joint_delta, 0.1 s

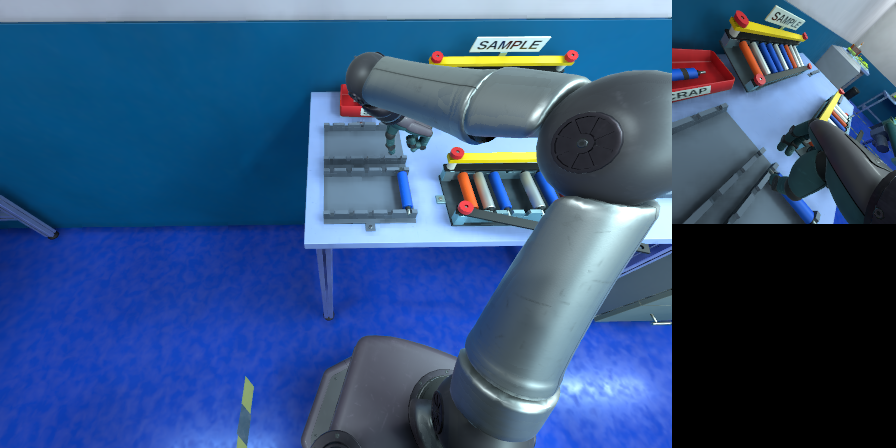R joints -11 32 36 85 -58 78 112, 549 211 82, 4 2 -100, 64 -77 1, 36, tips 15 21 125, 24 72 125, 6 72 125, -10 40 66, -22 39 60. Torso joints 507. Base. Camera 7 178 573, 50 18 -85, 34 -94 0

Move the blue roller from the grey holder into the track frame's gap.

R493467489538564564593501t500500500i500501500m500500500r500500500l500499500 B500500500
